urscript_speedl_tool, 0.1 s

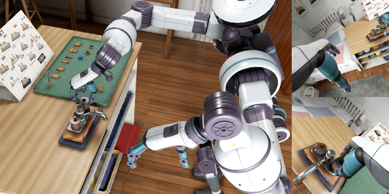R -218 957 979, 0 100 0, -99 0 -14, 23, tips 23 27 153, 23 86 155, 9 56 79. L 83 698 488, -1 100 0, 100 1 -6, 119, tips 21 14 152, 30 -130 154, 6 -130 154. Camera 1927, 4 68 73, 100 -6 0

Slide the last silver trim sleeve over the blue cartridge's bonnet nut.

speedl(in_tool([-0.001, 0.000, 0.009, 0.00, 0.00, 0.00]), a=5) # right
rq_move(237) # right
set_thumb([0.000, 0.000, 0.000]) # right
set_index([0.000, 0.000, 0.000]) # right
set_middle([0.000, 0.000, 0.000]) # right
speedl(in_tool([0.000, 0.000, 0.000, 0.00, 0.00, 0.00]), a=5) # left
rq_move(0) # left
set_thumb([0.000, 0.000, 0.000]) # left
set_index([0.000, 0.000, 0.000]) # left
set_middle([0.000, 0.000, 0.000]) # left
